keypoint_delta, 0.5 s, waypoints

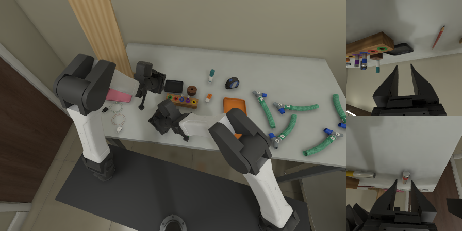R -69 715 352, -59 71 38, -54 0 -84, 34. L -71 641 549, 42 57 71, -85 -1 52, 32. Camera 730, 0 86 51, 100 0 0

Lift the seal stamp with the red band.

R499500501482499472518499528
